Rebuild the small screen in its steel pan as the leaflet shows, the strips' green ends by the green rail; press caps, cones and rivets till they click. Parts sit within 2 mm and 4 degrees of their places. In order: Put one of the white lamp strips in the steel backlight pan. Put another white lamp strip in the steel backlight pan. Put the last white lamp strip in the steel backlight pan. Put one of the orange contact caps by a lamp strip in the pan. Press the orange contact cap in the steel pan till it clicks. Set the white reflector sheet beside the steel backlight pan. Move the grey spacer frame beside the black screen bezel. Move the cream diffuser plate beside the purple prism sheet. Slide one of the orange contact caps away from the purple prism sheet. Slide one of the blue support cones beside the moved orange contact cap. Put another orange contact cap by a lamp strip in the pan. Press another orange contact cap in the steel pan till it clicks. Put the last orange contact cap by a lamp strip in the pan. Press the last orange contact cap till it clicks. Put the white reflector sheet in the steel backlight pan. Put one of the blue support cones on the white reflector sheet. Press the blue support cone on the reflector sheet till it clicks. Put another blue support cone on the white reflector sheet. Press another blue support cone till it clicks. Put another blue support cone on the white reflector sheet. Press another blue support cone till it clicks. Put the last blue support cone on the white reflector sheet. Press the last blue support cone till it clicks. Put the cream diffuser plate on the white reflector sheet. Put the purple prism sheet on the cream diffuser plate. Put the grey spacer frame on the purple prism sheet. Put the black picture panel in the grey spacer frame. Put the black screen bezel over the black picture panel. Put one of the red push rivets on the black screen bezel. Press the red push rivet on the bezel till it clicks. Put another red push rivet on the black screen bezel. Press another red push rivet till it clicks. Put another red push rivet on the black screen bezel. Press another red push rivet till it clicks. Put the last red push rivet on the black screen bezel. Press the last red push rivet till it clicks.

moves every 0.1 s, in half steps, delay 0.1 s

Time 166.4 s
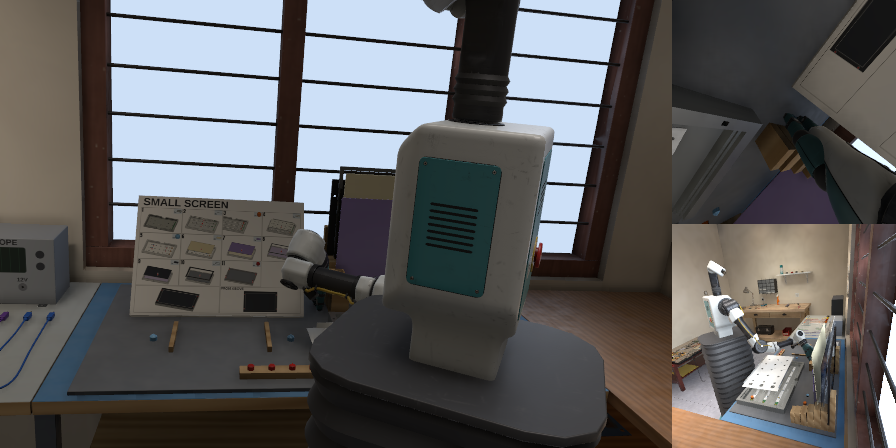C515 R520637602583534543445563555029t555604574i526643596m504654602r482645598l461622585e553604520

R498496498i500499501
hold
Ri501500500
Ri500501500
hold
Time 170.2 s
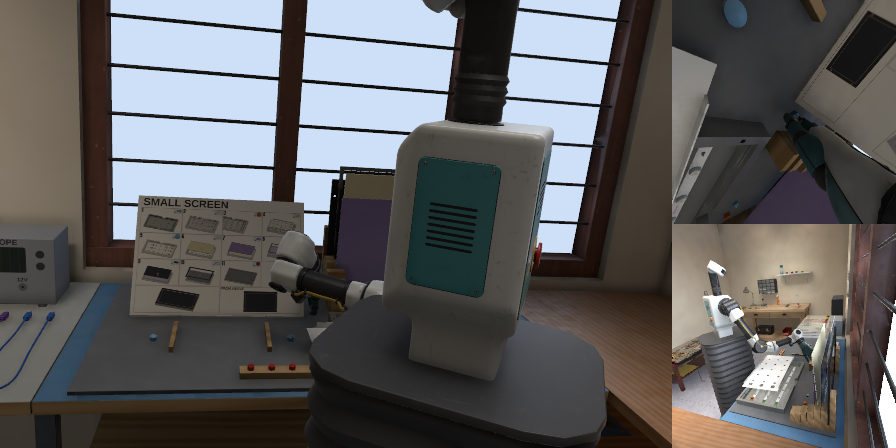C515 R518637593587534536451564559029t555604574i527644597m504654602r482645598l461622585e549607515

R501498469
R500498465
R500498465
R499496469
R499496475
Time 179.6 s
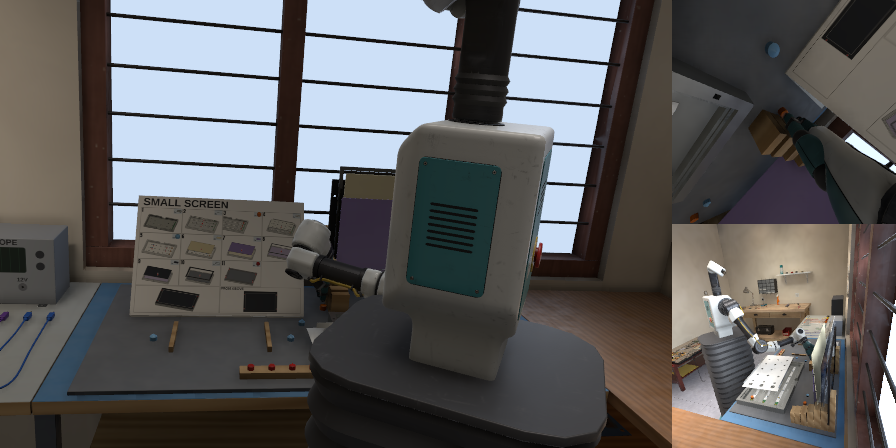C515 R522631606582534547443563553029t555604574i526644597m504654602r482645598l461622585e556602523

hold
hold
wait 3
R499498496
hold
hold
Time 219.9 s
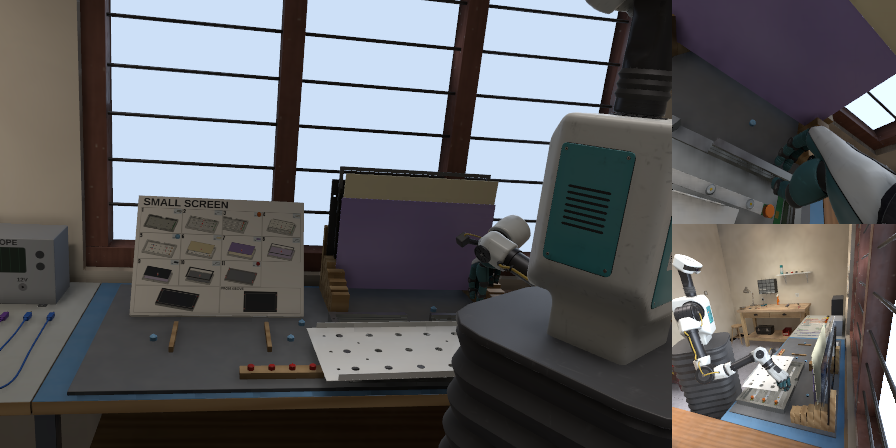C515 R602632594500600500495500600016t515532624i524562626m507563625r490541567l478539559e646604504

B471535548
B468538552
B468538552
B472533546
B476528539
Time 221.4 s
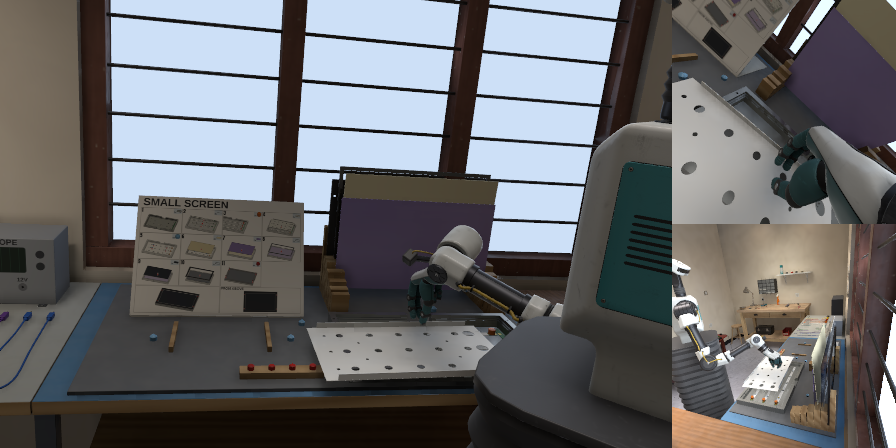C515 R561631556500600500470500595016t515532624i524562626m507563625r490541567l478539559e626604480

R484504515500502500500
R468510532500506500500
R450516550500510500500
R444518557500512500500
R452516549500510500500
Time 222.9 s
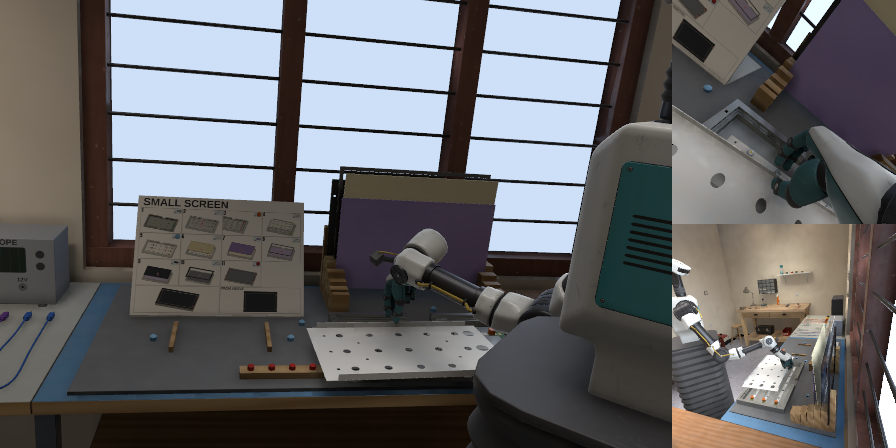C515 R549639570500600500479500598016t515532624i524562626m507563625r490541567l478539559e606600485

R500512498
hold
hold
Rt500505500i500494500m500495500
hold
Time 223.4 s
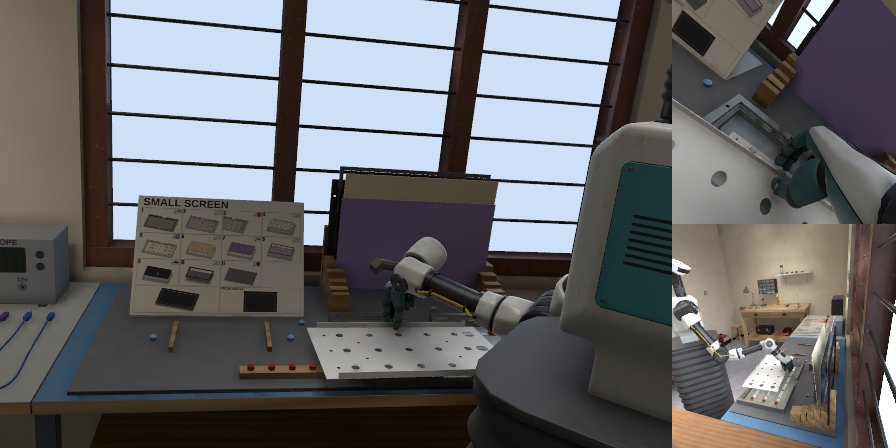C515 R549643570500600501479499598016t515532624i524562626m507563625r490541567l478539559e606600484

Rt500505500i500494500m500495500
Rt500505500i500494500m500495500
Rt500505500i500494500m500495500
Rt500505500m500495500
Rt500502500i499497499m499499500
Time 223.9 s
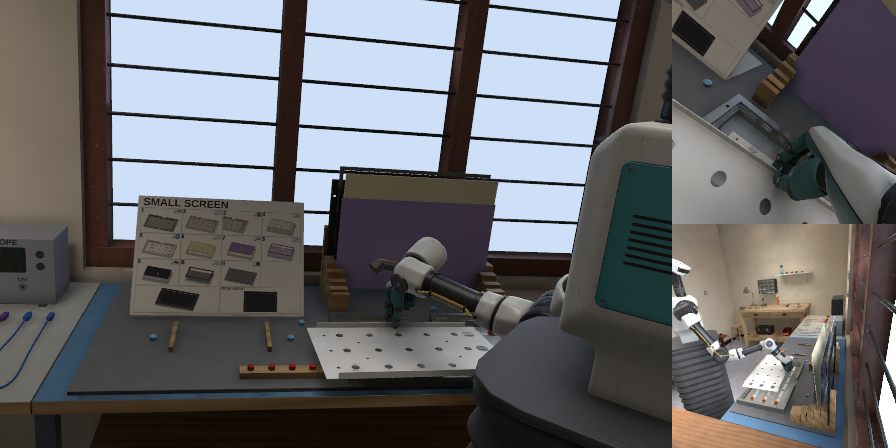C515 R549643570500600501479499598000t515539625i524554626m507555625r490541567l478539559e606600484

Rt501513495i497492497m499495497r500500498l501501499
Rt503526487i496486493m499489493r500500497l501500497
Rt505534481i495481491m499485491l501500497
Rr500500497l501500497
Rt504533482m498485492r500500497l501500497
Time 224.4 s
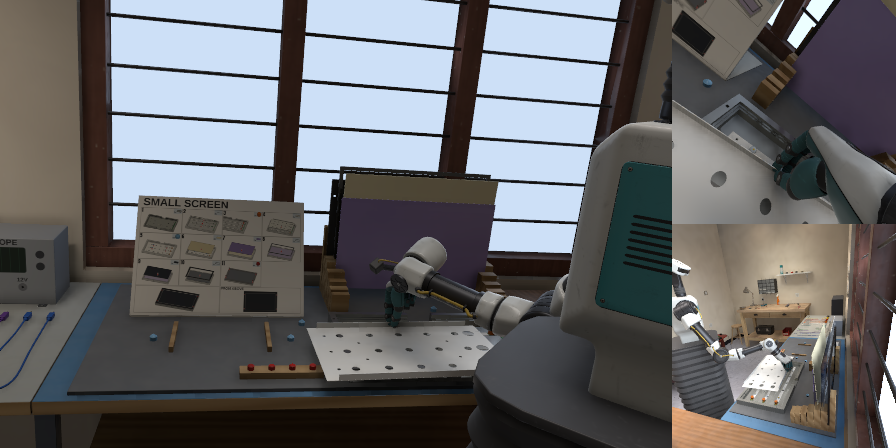C515 R549643570500600501479499598000t515542624i524552626m506552624r490540564l479539557e606600484

hold
Ri495481491r500500497l500500498
hold
Rr499500497l500501498
hold
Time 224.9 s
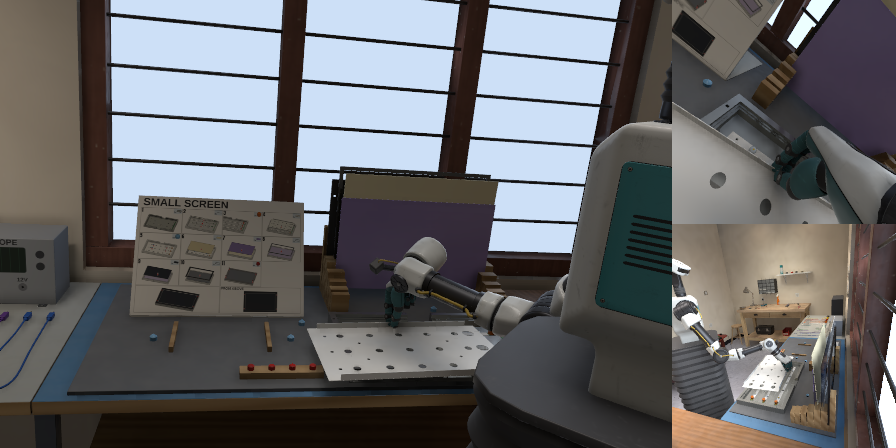C515 R549643570500600501479499598000t516541624i525551626m507552625r491540560l479539553e606600484

hold
Ri493483491r500501498l500501499
R499494496
hold
hold
Rr500502499l500501499
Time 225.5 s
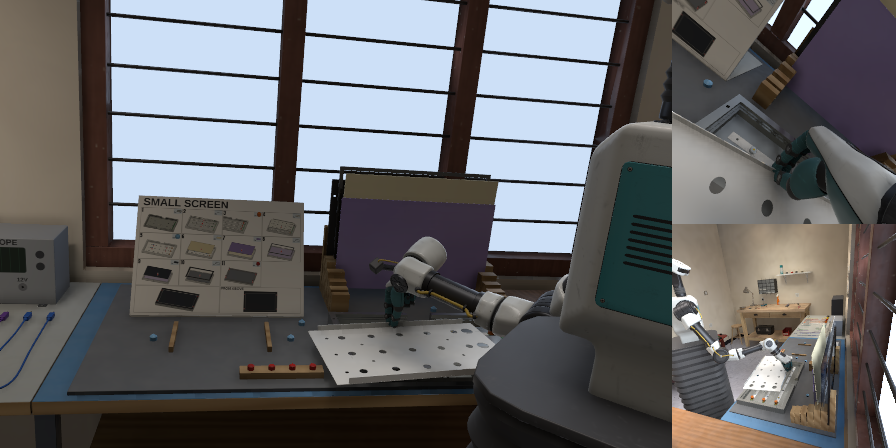C515 R549642570500600501479499598000t515541624i524551625m507552625r490542556l478541551e606601484

hold
R501488496502500500500
R501476494508500502500
R502462492514500501500
R502452490518500502500
R506444493520500504500
R514436501520502504500
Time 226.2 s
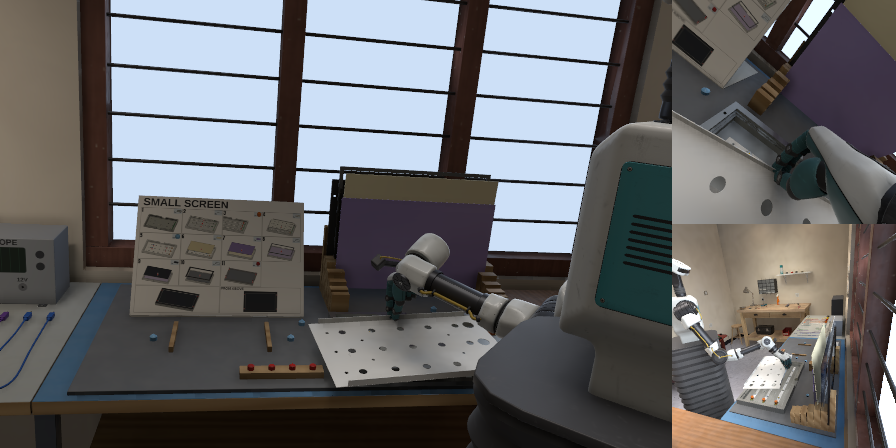C515 R549636569499600509479491597000t515541624i524551625m507552625r490543556l478542550e608602482

R525426510521504505500
R530420513521504505500
R537424518520504504500
R545432528520504504500
R550452534518502502500
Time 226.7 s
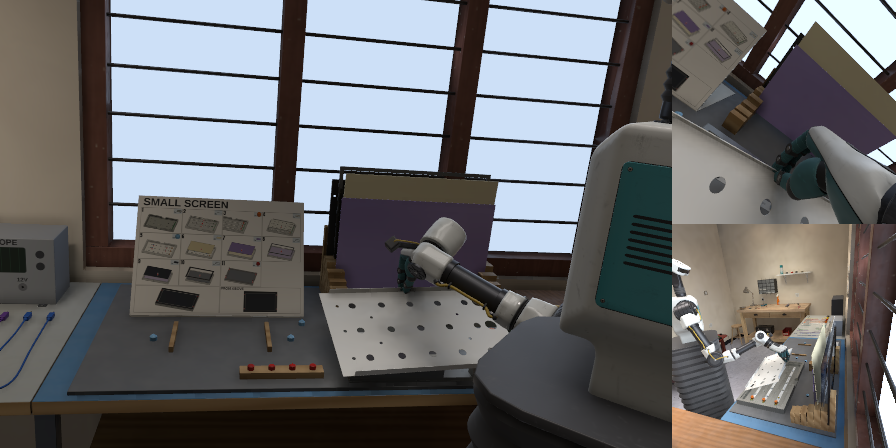C515 R554621572495597525482474595000t515541624i524550625m507552625r490543556l478542550e617603483

R551474536514500501500
R546490533508500502500
R539494527506500501500t505534481i495483492
R529496519
R518498512502500500500
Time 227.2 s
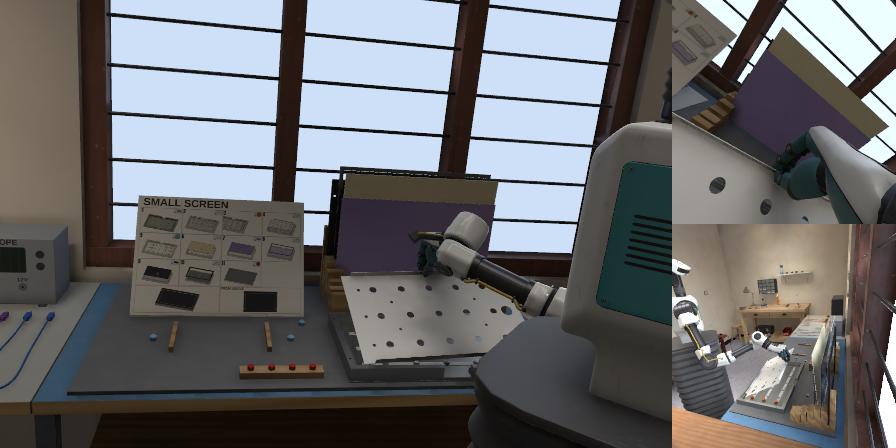C515 R566613582493593537484462591000t515541624i524551625m507552625r490543556l478542550e631598489

R511496507502502500500
hold
hold
hold
hold
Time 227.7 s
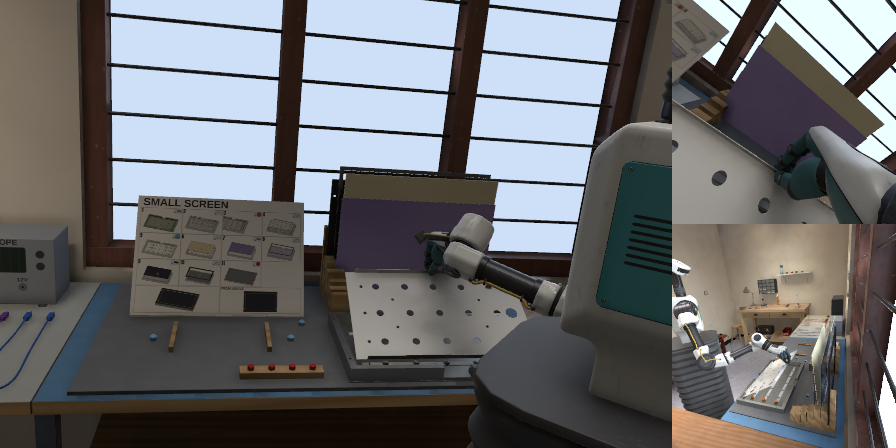C515 R569613584493592539485461591000t515541624i522552626m507551624r490543556l478542550e635597490

hold
hold
hold
R498502500496498501500
R496508499491496502500
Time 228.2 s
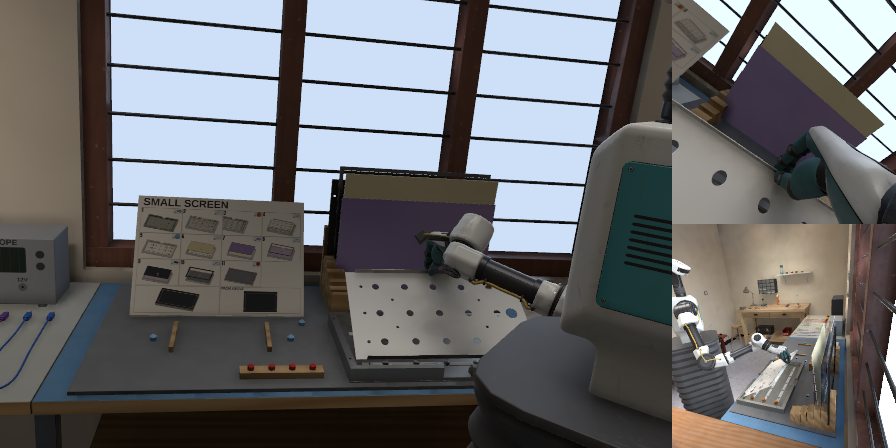C515 R569613584493592539484461591000t515541624i522552626m507551624r490543556l478542550e634597490

R496512501489496504500
R496514501487496505500
R498520502489496504500
R500522502491498502500
R505522503494500501500
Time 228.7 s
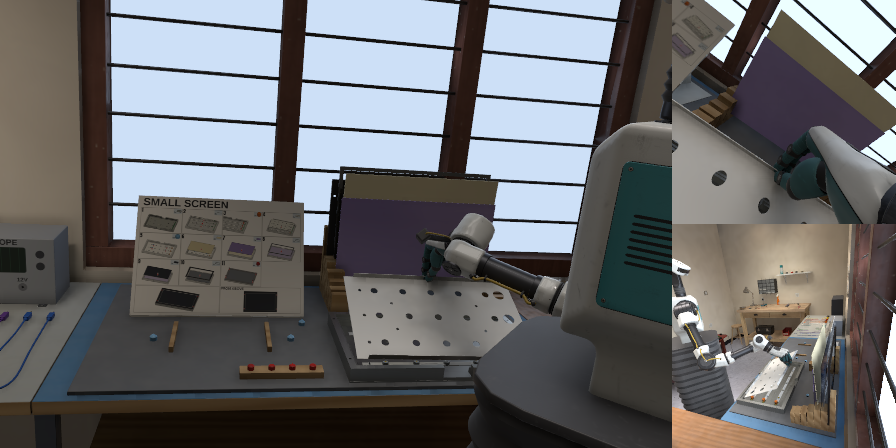C515 R568618585489595530482469593000t515541624i522552626m507551624r490543556l478542550e635595492

R507516504494500499500
R507516506495500497500
R503516505495500497500
R499520506493500496500
R495522503491500494500
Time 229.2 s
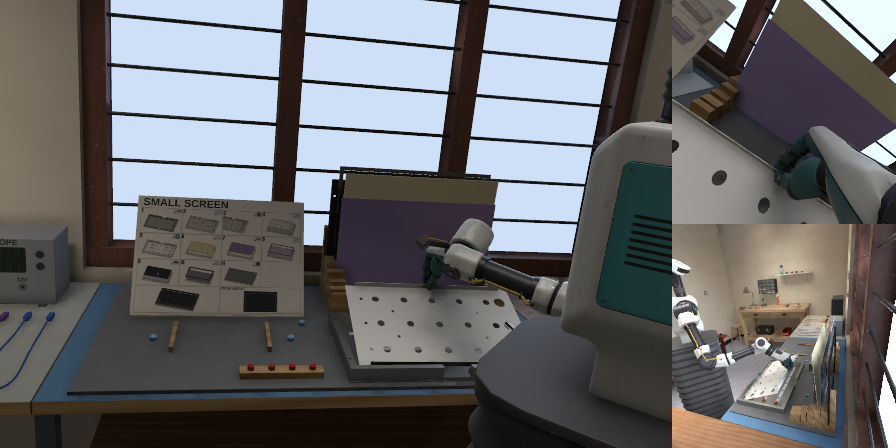C515 R570624586491596525482474595000t515541624i522552626m507551624r490543556l478542550e634595493

R494524501491500496500
R495524497490500498500
R497526497490500498500
R496524499490500498500
R495518503490500498500
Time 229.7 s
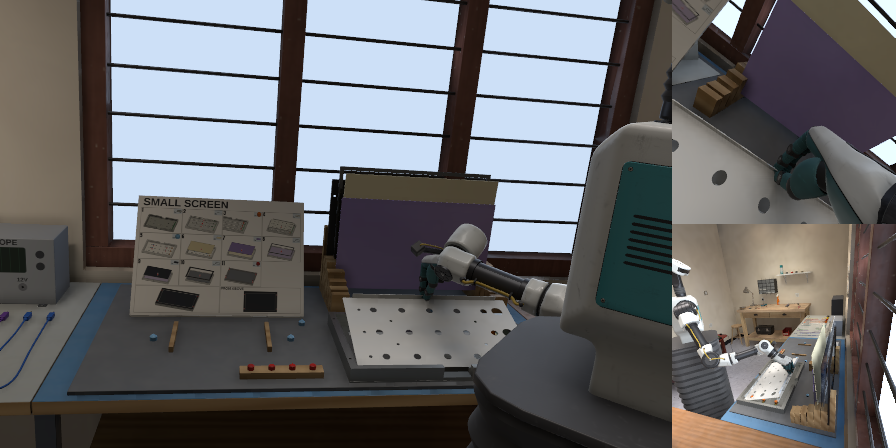C515 R569631587494598517481482597000t515541624i522552626m507551624r490543556l478542550e629596493

R497516503490500498500
hold
R500500498
hold
Rt504534481
hold
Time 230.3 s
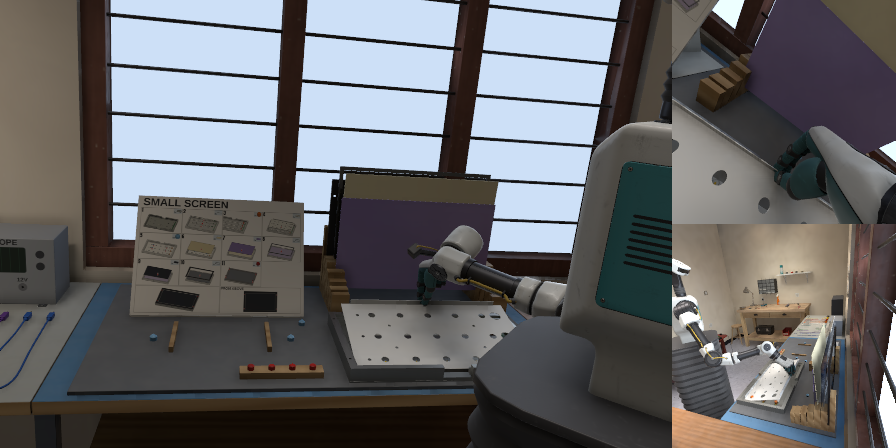C515 R568634587495599512481488597000t515541624i522552626m507551624r490543556l478542550e625595494

hold
R500504502494500499500
R499514504490500500500
R498522508486500499500
R501526506484500498500
R499524506484500497500
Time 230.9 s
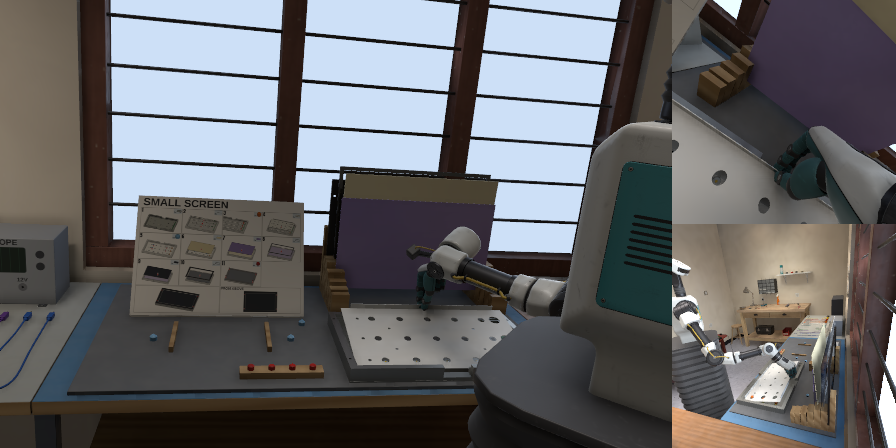C515 R568638589496600505481495598000t515541624i522552626m507551624r490543556l478542550e622594496

R500522502486500497500
R500520502488500497500
R500518502490500498500
R500518502488500497500
R500518500488500497500
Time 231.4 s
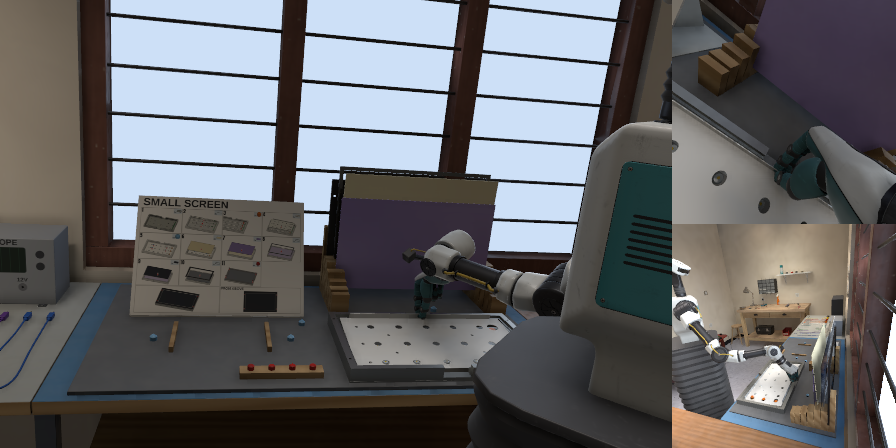C515 R568645590498600493481506598000t515541624i522552626m507551624r490543556l478542550e616592499

R500516502490500498500
R500512500492500500500
R500504498
R500498498498500500500
hold
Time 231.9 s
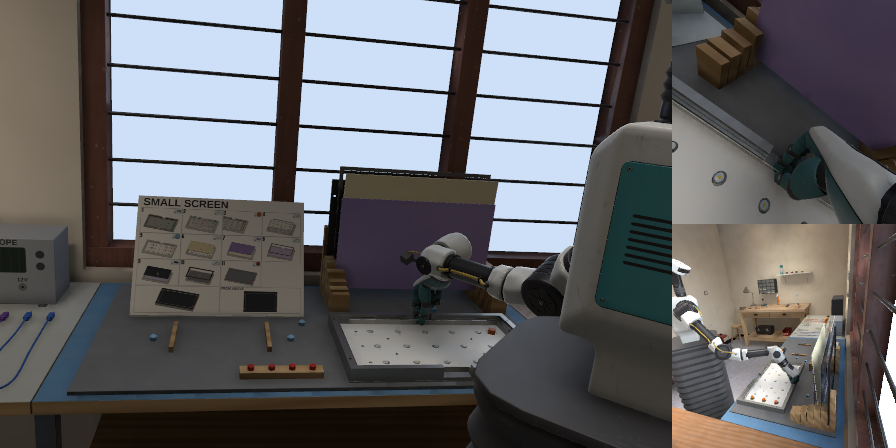C515 R568648590498599486481513597000t515541624i522551626m507551624r490543556l478542550e611589501

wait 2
R501498496
Rt502526488i498486494m498489494
R499498496t500509497i500495498m499496498
Rt500499500i500501500m500501500
Rt501497500i500503500m501503500
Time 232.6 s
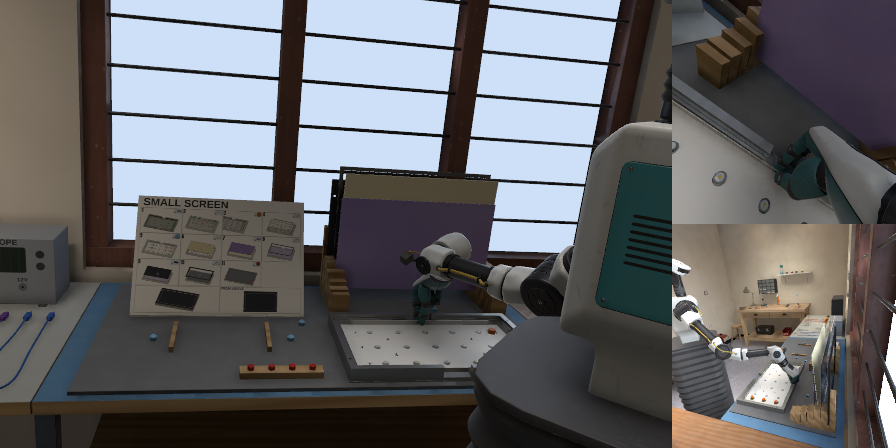C515 R568648590499599486481513597000t514541624i521552626m507551624r490543556l478542550e610589501

R500498498t501496499i499506500m501505500
R500498498t501493500i501511500m500509501r500500503l500498503
Ri502512500m499507501r500499504l500499503
Rt500498500i503511500m500505501r500498507l501498506
Ri502508500m499504501r500499504l501499503
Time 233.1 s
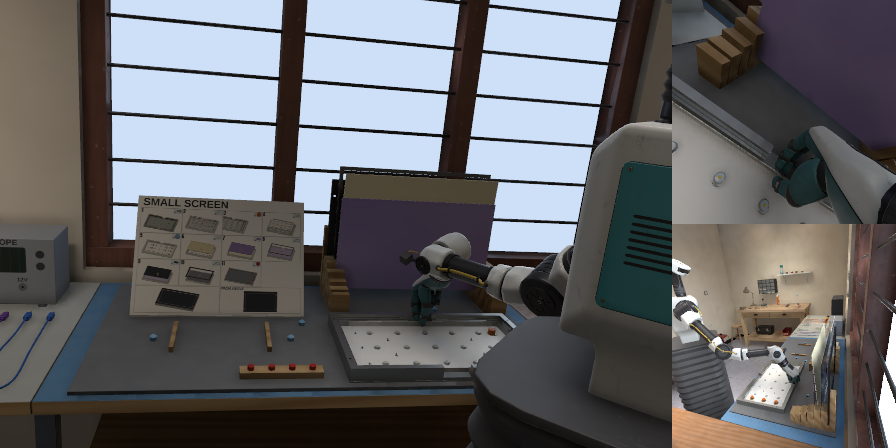C515 R568648590499599486481514597009t515534624i521557625m507558624r490543557l478541552e610589501

Rt500501500i503505501r499501503l500500502
R500496500r500500502l500500502
R500486500i502502501r500500502
R498476498i501501501m500502501
R498466498i499498501m500500501r500499501l500500502
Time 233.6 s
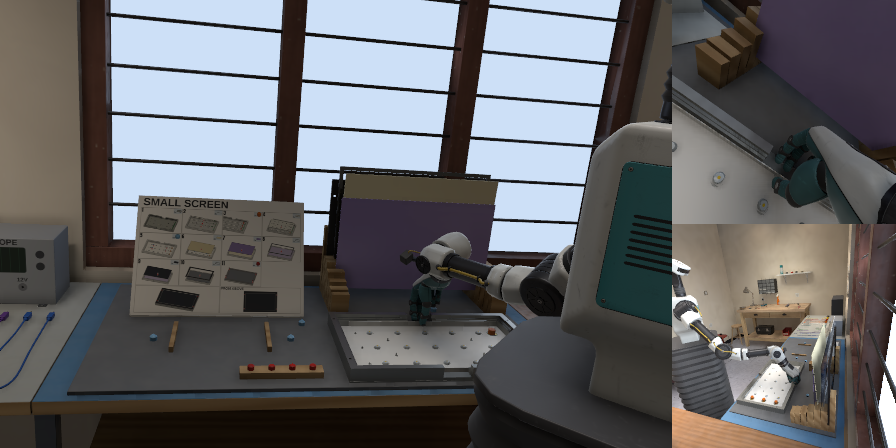C515 R568648590499599486481514597016t515533624i525565625m506562625r490541564l478539557e610589502

R501466496i498496500m500499500r500499501
R501476496i499496500r500499501
R501488496
Rr500500501
hold
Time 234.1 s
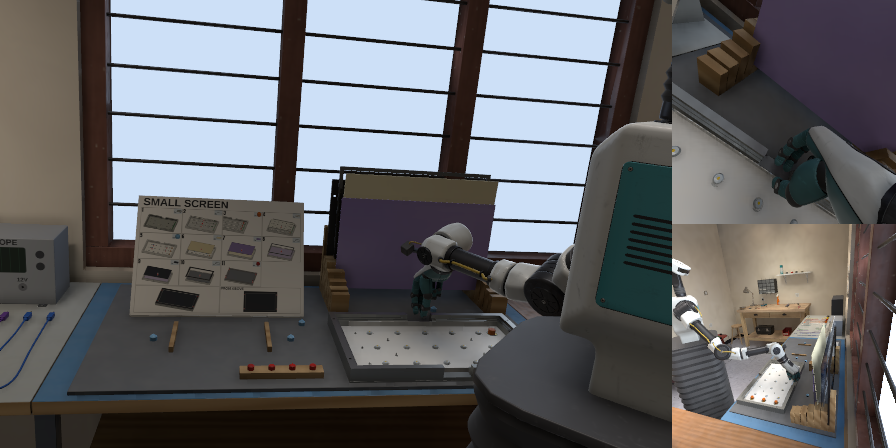C515 R568643590499599486481514597014t515533624i524562626m506562625r490540565l478539559e612589502

hold
R482486488502498500500
R461478475504494501500
R435478459506492499500
R421482450506490499500
R408482443506490499500
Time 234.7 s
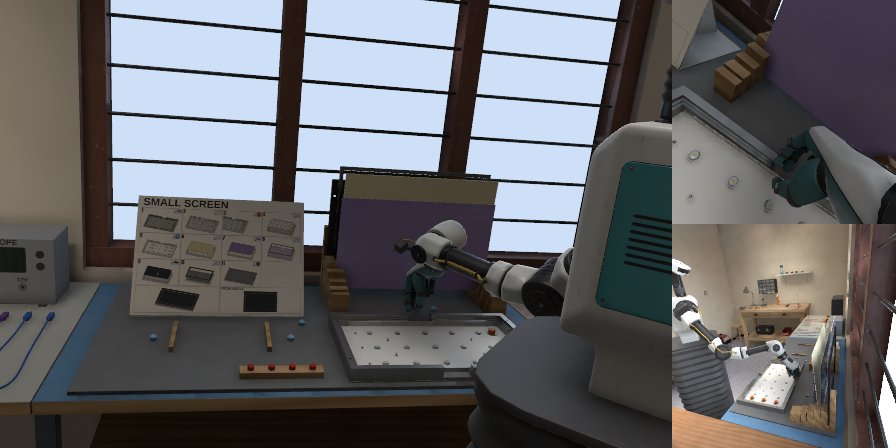C515 R563640587499599488479512597014t515533624i524561626m506562625r490540566l478539559e610591499

R408484443506490501500
R412486446506490501500
R421488452506490501500
R439488462504492499500
R459492472
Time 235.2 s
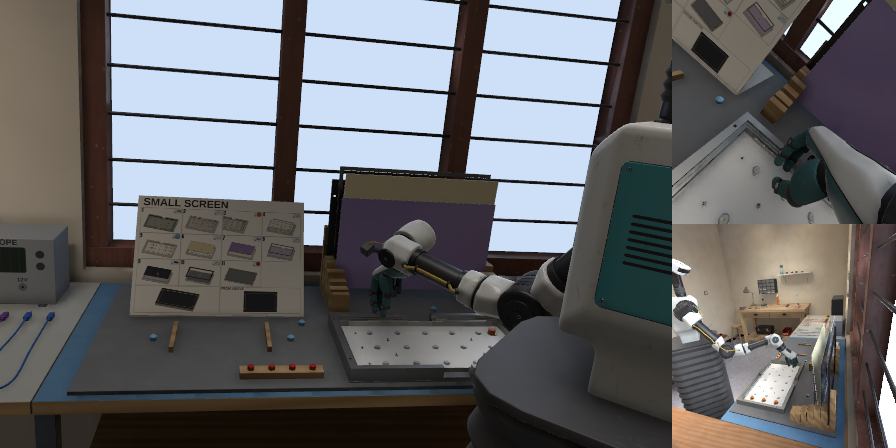C515 R541637574500600493470507595014t515533624i524561626m506562625r490540566l478539559e596594490

R481494485502498500500
hold
hold
hold
hold
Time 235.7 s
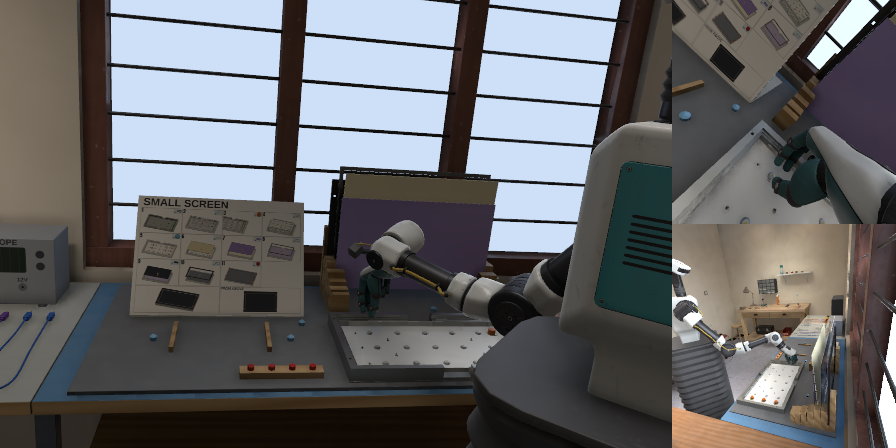C515 R534636570500600495467505594014t515533624i524561626m506562625r490540566l478539559e593595488

Rt500499500i499502500m500499499
Rt500489502i499513503m500492494
Rt500474502i497528502m499482476
Rt500463500i494536499m500485462
Rt500466497i495530496m500493463
Ri494517495m501500475
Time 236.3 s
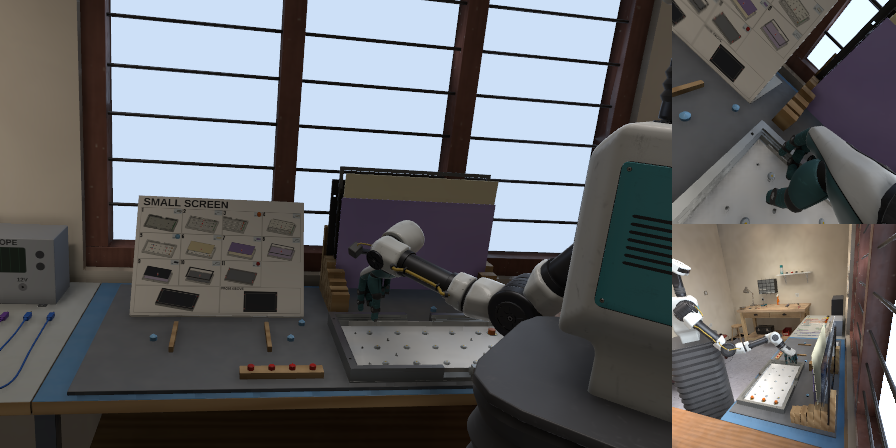C515 R534636570500600495467505594042t515509627i521589628m505544600r490540566l478539559e593595488

Rm501500488
hold
hold
Rm500500499
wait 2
R498494498t500506501i500497500
Rt500516501i500489501
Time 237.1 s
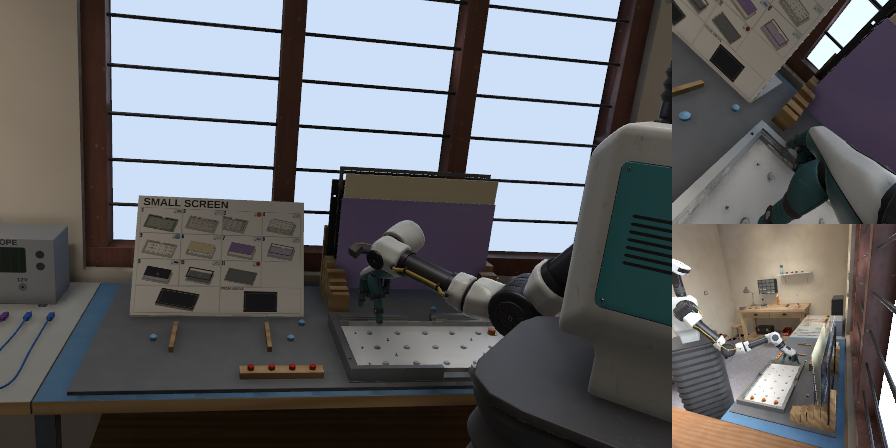C515 R534636570500600495467505594070t515488623i515602625m506544574r490540566l478539559e593595488

R501494496t500515499i500490500
Rt500512495
Rt500510488i500494490
R500496498t501511485i500490484
Rt501511488i501490484
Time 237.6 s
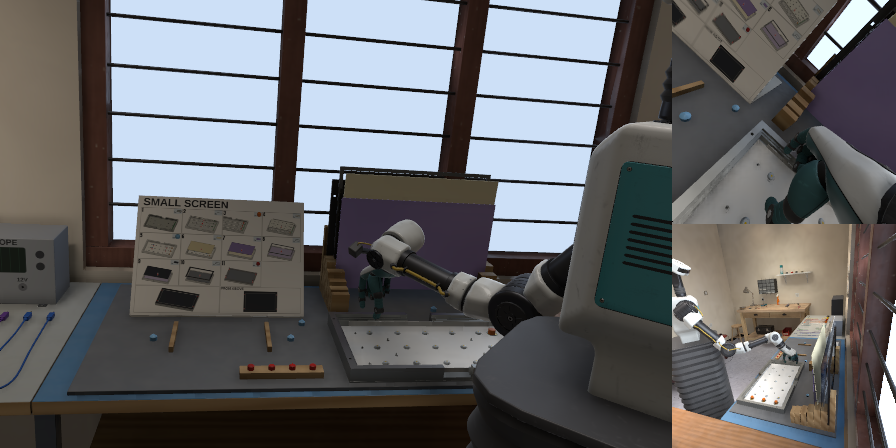C515 R534636570500600495467505594042t515508619i515587624m506544574r490540566l478539559e593595488

Rt501513493i501491490
Rt501508497i502490496
Rt501505499i501493499
Rt500500499i500495500
Rt500499500i500496500 B501501500
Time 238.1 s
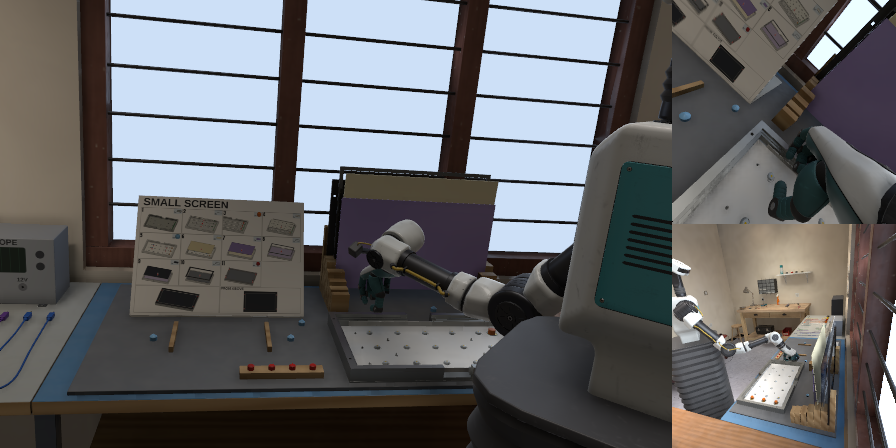C515 R533636570500600495467505594018t517524606i517571607m506544574r490540566l478539559e593595488

Rt500499500 B504504500
Rt500503500 B510509500
Rt500504500 B517514500
Rt500501500 B524520500
Rt500505498i501494498m500500498r500500499l501500499 B530525501
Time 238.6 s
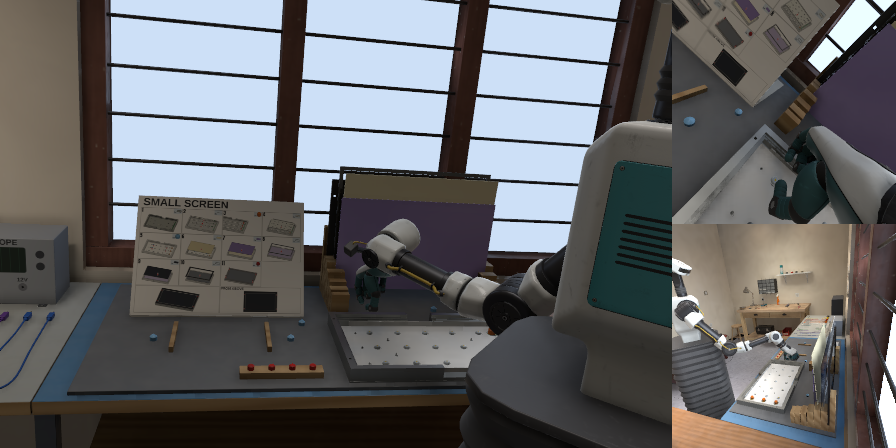C515 R529636570499600495467505594015t517525606i517567607m506544574r490540566l478539559e587595487

Rt500501500i500499500m500499500r500499500l501500500 B536530501
Rt501507498i501494498m500500499r500500498l501500499 B540534500
Rt500500501i499502501m500500501r500500501l500500501 B544537500
B547540501
Rr500500501 B548541501
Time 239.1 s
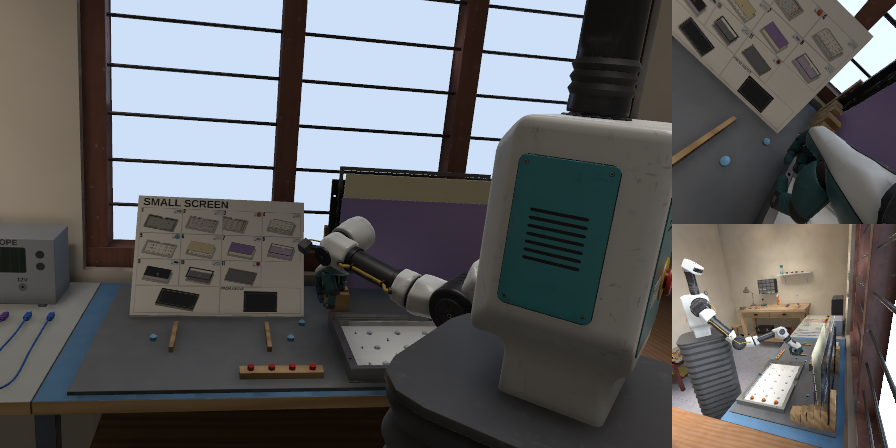C515 R504636567500600495467505594007t517531605i518562606m506543573r490540565l479539559e562595485

B549542500
Ri500501500 B550542500
B549541501
B546539501
B544537501
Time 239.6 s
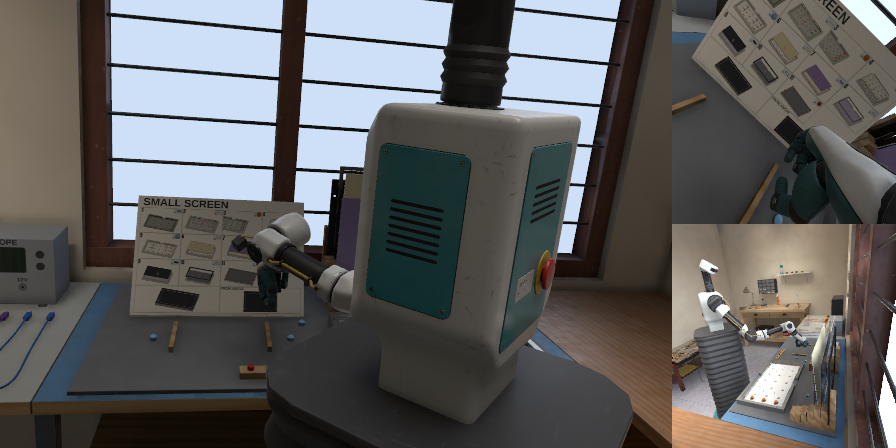C515 R469636564500600495467505594011t517528606i517566607m506543574r490540566l479539560e529595482

B540534500
B535530500
B530525500
B524520501
B517515500
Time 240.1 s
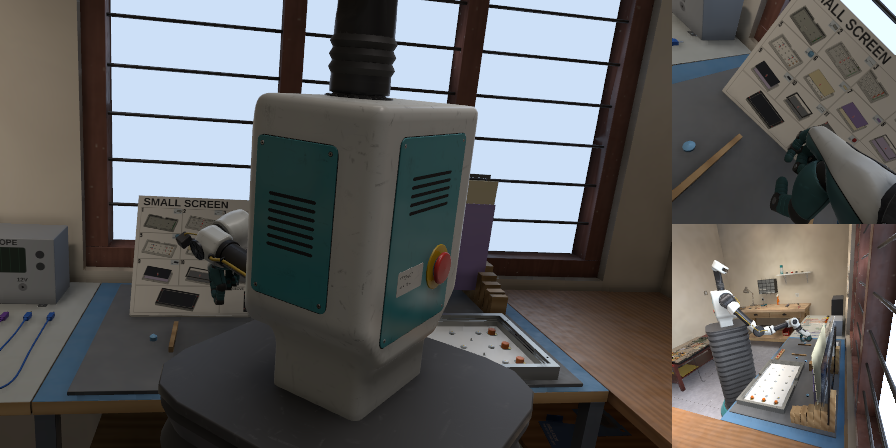C515 R443636562500600495467505594011t517528606i517566607m506543574r490540566l479539560e503595480

B511509500
hold
hold
hold
hold
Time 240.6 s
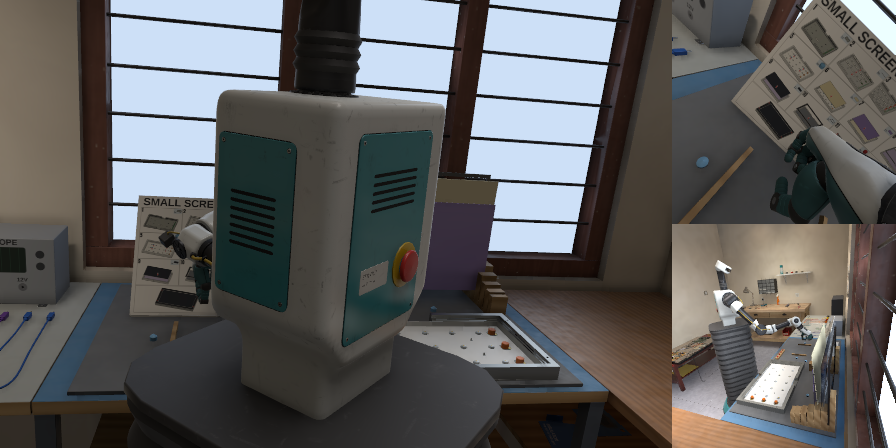C515 R437636562500600495467505594011t517528606i517566607m506543574r490540566l479539560e497595479

hold
hold
hold
hold
hold
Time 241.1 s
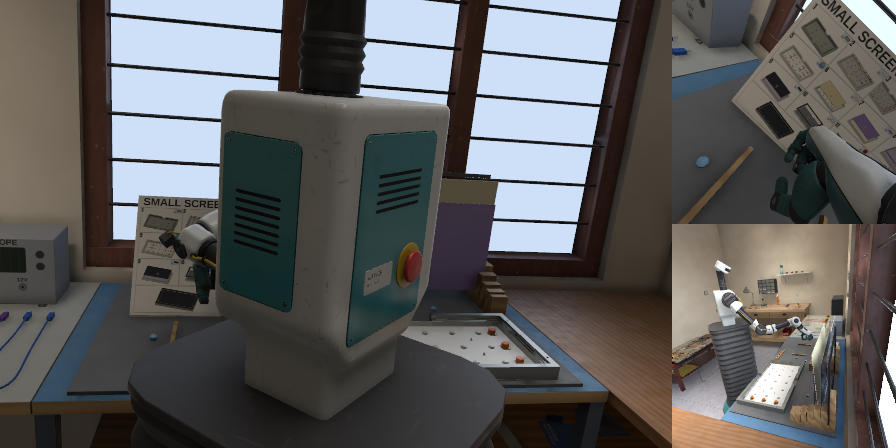C515 R436636562500600495467505594011t517528606i517566607m506543574r490540566l479539560e496595479

R483506486502498500500
R459516472502496500500
R433528459504492499500
R423534452506490499500
R420540447506490499500
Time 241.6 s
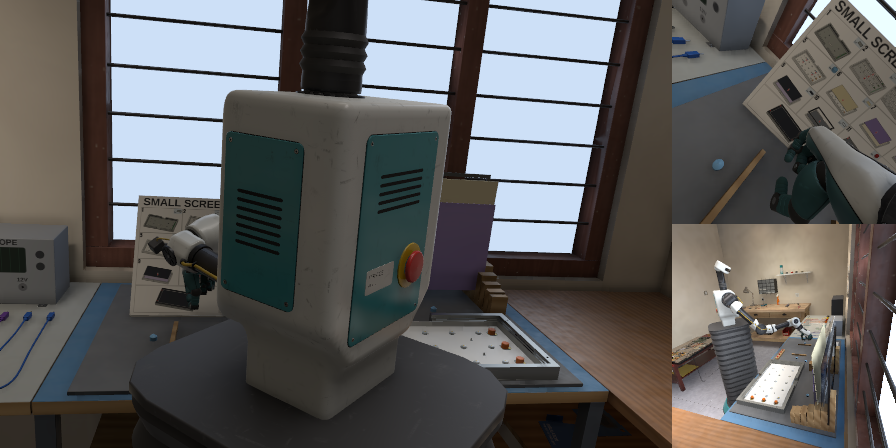C515 R429639558500600496464504593011t517528606i517566607m506543574r490540566l479539560e491594476

R423538450506492501500
R441536460504492501500
R463530473
R485518486
R495504495
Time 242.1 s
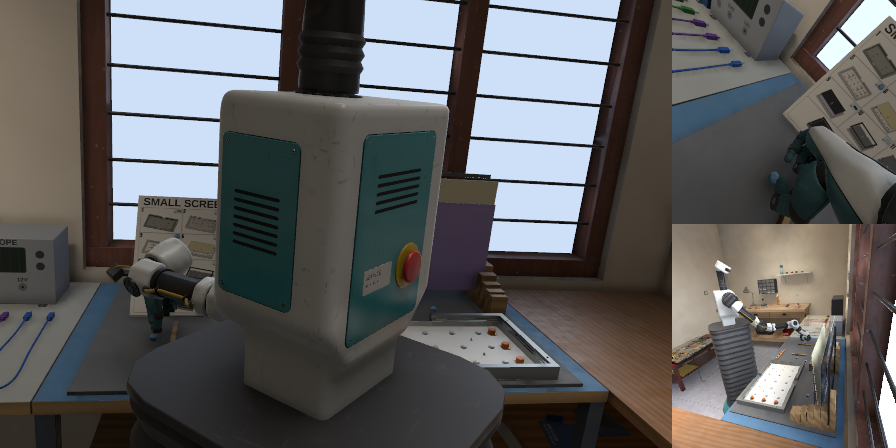C515 R413650547501600500458501591011t517528606i517566607m506543574r490540566l479539560e480591469

hold
hold
hold
R507506495
R511516494
R511522494
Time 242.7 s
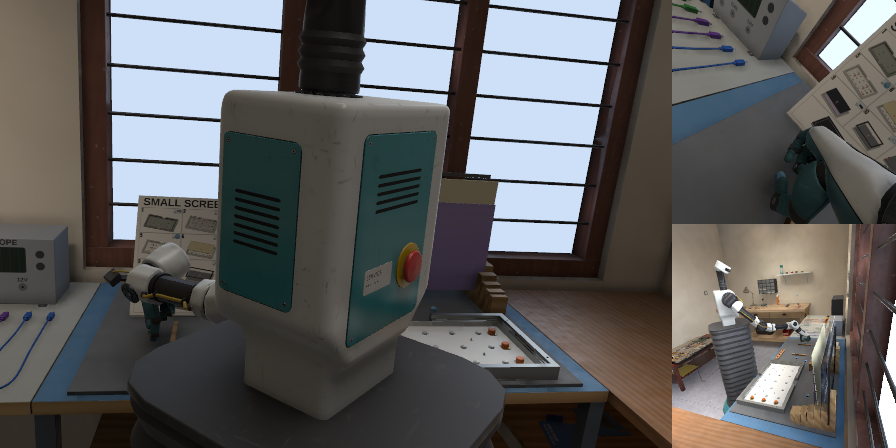C515 R412651547500600500458500591011t517528606i517566607m506543574r490540566l479539560e480591469

R505520495
R503512497
hold
hold
Rt500505500i500496500
hold
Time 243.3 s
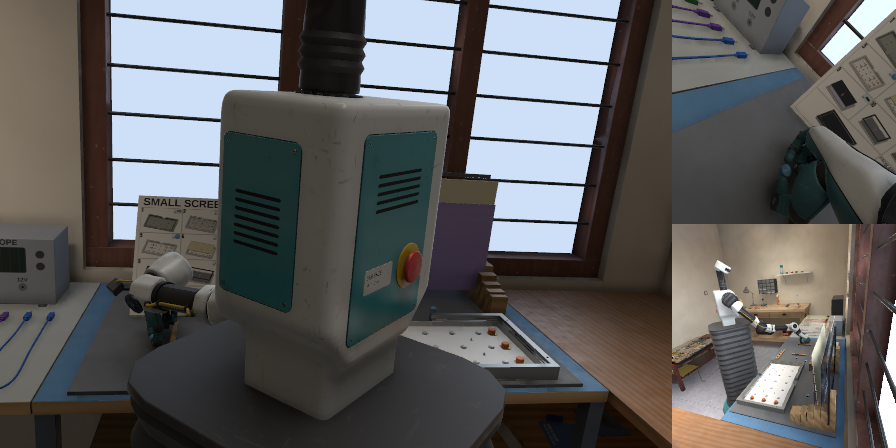C515 R414656546500600500458500591011t517529606i518566607m506543574r490540566l479539560e481592469

Rt501504500i501496500
Ri501496500
Ri500496501
Rt500497500i500498500
Rt500501499i500498499r500500499l500500499
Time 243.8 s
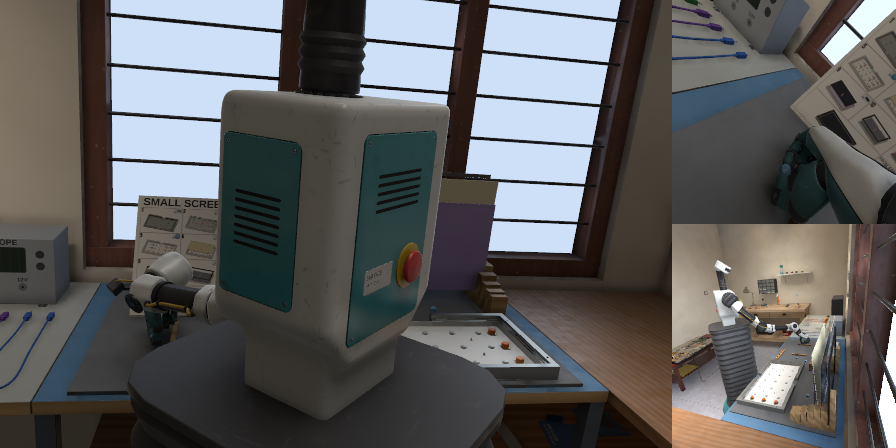C515 R414656546500600500458500591004t518533606i518561608m506543574r490540566l479539560e481592469

Rt500505497i501495497m500500497r500500497l500500497
Rt501508496i501493496
Rm500500497r500500497l501500497
Rt501508497i502491496m500500497r500500497l501501498
Rm500500497r500500497l501501498
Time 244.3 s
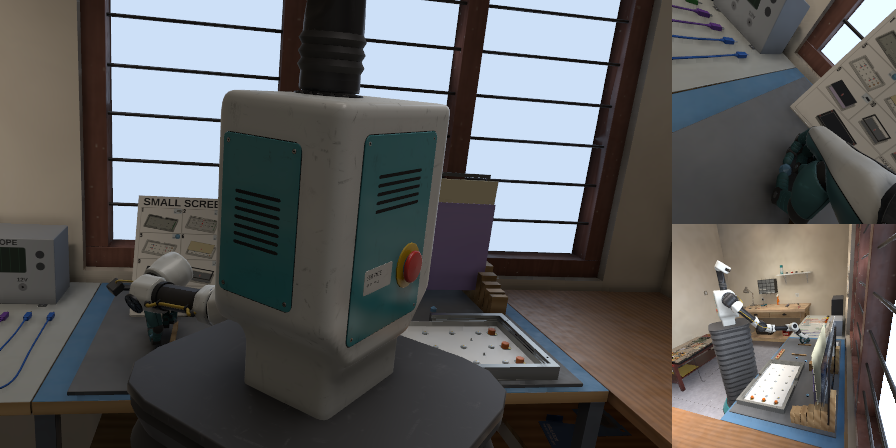C515 R414656546500600500458500591003t518534605i518560607m506543571r490540563l479540556e481592469

Rt500508497m500500497r500500497l500500498
Rm500500497r500500497l500500498
hold
R500494498m500500497r500501497l500501498
R498482498
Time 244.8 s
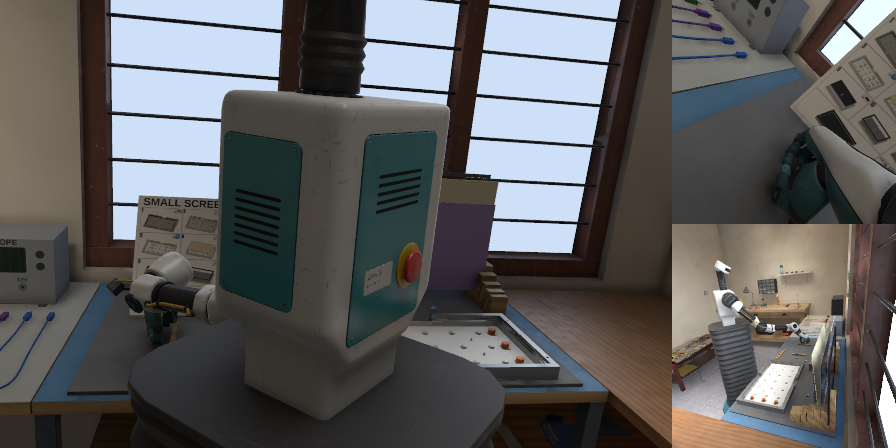C515 R414656546500600500458500591003t518534606i519560608m506544566r490540559l479540553e481592469

R500466498
R509442498502502500500i501491495m500501498r499501499l500501499
R525426499500506500500
R554426506500516500500
R582444510500526500500r500502499
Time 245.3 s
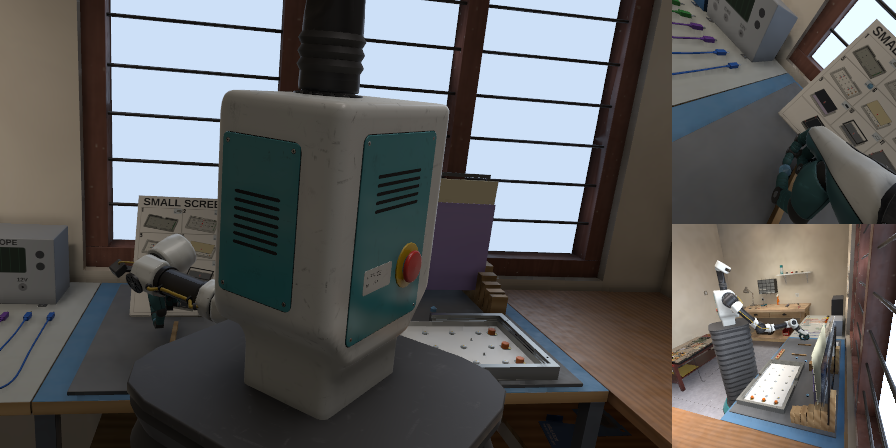C515 R417644547500600500460500592003t518534606i518560608m506544563r490541556l478542551e483594468

R604468513500534500500
R610486514500538500500
R612496513498538498500
R614498513498538498500
R612496515500540500500
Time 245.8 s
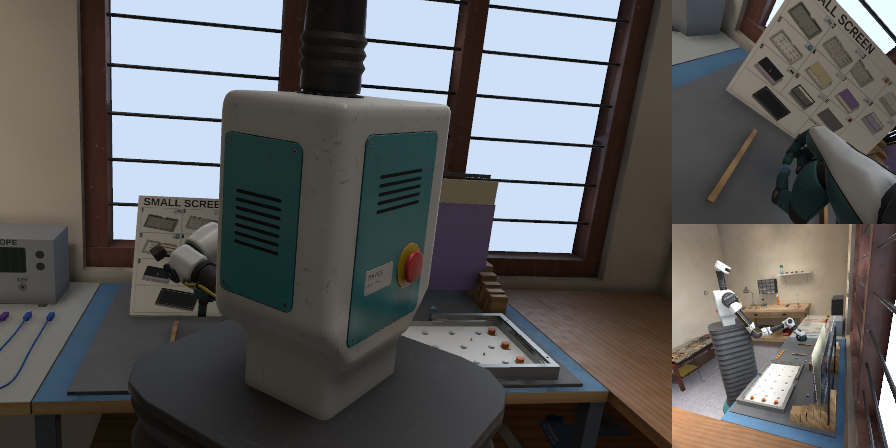C515 R443639551500600500489500599003t518534606i518560608m506545563r490543556l478542551e499602468

R610496514500540500500
R608496514500540498500
R610498514500540498500
R608498514500540500500
R608496514500538500500
